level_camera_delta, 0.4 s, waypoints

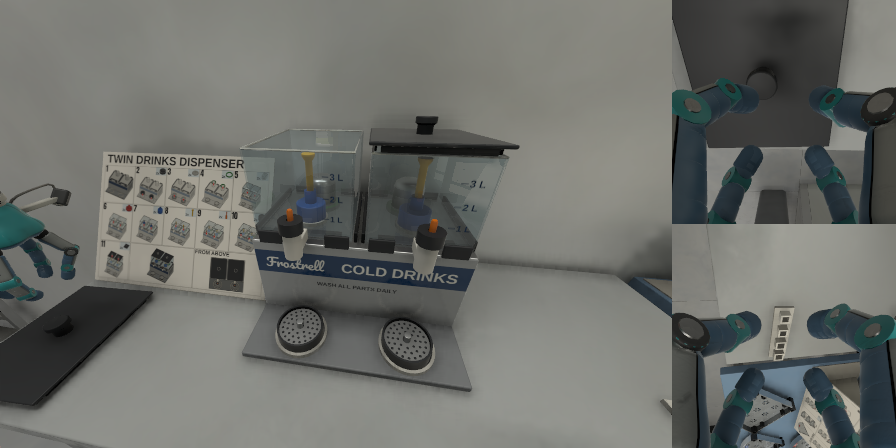R 296 104 75, 21 96 20, 72 -29 63, 42, tips 0 -28 123, 28 0 123, 0 28 123, -28 0 123. L -465 253 258, 1 100 0, 79 -1 62, 46, tips 0 29 123, 29 0 123, 0 -30 123, -29 0 123. Base. Head 30 30. Camera 1121, 0 50 87, 100 0 0

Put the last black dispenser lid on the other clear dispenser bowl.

R500500500500500500501t500500500i499500500m500500500r500500500 L480572498501498500499t500500499i500500500m500499500r500500500 B500500500
